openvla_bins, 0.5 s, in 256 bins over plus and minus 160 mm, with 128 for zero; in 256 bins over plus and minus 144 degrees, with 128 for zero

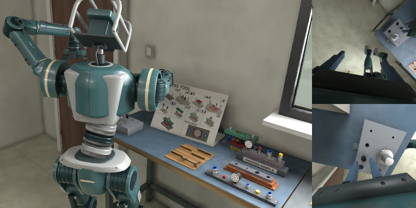R -177 41 1848, -5 94 34, -22 33 -92, 31. L -440 -182 1651, -5 93 36, 98 11 -16, 110. Base. Camera 1597, 5 -93 -36

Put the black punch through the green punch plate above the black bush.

127 136 131 128 128 128 73 128 128 128 128 128 128 255 128 128 128
